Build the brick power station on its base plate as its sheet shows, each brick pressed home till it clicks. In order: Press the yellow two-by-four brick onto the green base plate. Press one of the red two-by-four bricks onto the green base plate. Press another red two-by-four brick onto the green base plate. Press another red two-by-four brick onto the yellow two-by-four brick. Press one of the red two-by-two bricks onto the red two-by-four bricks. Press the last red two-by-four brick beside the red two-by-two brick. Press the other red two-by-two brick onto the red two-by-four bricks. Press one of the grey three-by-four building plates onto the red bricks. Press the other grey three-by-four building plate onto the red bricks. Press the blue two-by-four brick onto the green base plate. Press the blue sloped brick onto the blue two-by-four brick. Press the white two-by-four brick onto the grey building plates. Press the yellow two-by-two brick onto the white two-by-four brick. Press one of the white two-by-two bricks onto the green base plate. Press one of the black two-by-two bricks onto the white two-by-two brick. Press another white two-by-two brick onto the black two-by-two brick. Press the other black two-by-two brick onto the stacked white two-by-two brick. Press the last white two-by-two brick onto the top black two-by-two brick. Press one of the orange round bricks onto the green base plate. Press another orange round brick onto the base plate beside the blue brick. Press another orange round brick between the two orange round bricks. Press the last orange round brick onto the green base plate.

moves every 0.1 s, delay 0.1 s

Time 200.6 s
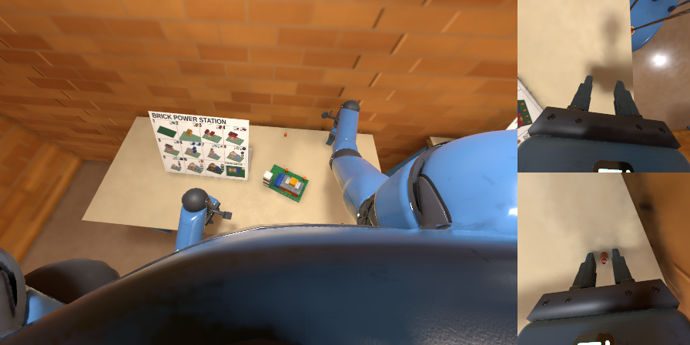C566 R596699389500600500547500588023e570627315 L450687283500600500453500412041e440650207

hold
R500499500
R500492500
R499485499
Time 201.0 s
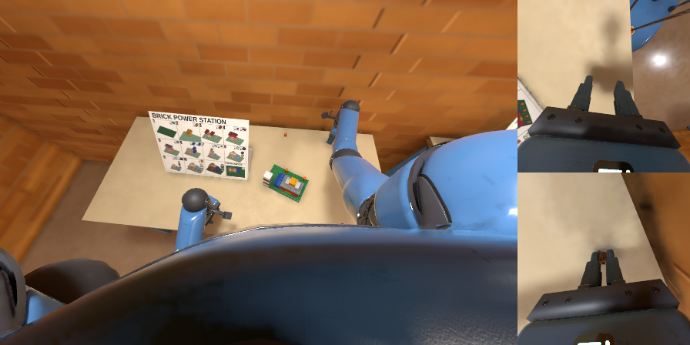C566 R596699389500600500547500588014e570627315 L450687283500600500453500412041e439650207

R493481493
R486481486
R475485475
R466490466
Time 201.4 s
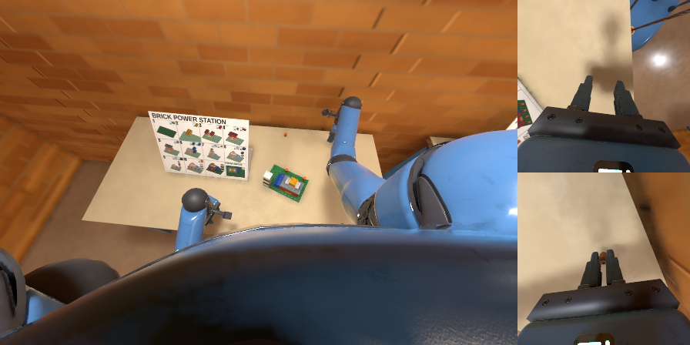C566 R591691385500600501547499588014e565635307 L450687283500600500453500412041e439650207

R461494462
R460496461
R461498461
R461499461
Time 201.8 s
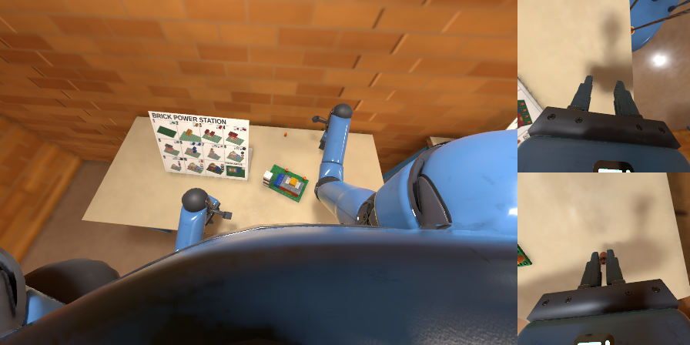C566 R577688371500600501547499588014e558644294 L450687283500600500453500412041e440650207

R460501461
R460503461
R461505462
R462506463
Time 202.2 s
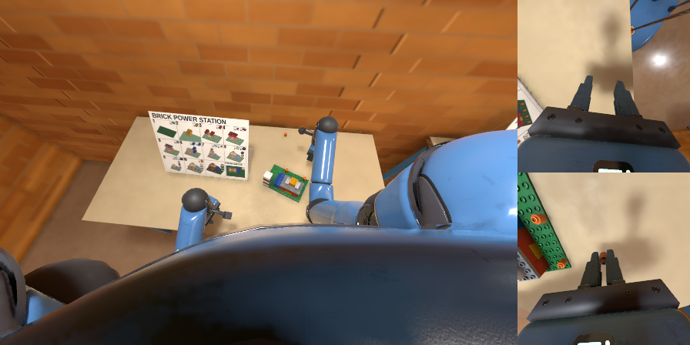C566 R560688354500600501547499588014e551651277 L450687283500600500453500412041e440650207

R468506468
R475505474
R483504484
R490503491 L500500500
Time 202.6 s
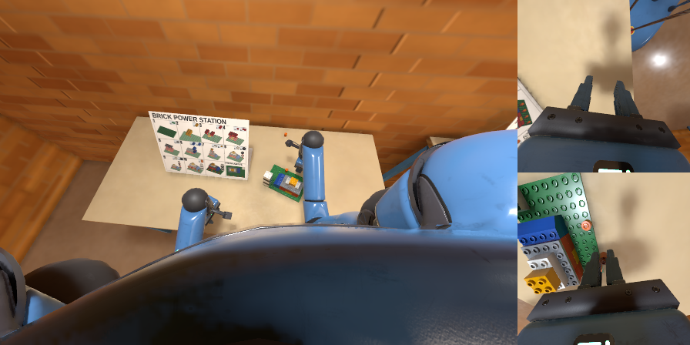C566 R545691339500600500547500588014e548653261 L450687283500600500453500412041e440650207

R496506496
R499509499
R500509500
R500508500
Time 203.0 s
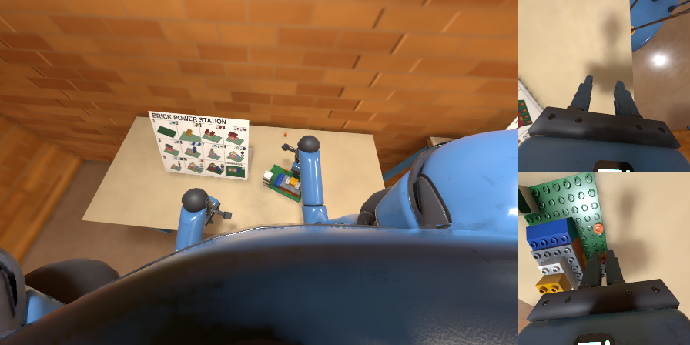C566 R543694337500600500547500588014e548653259 L450687283500600500453500412041e440650207

R500505500
R500503500
R500502500
hold
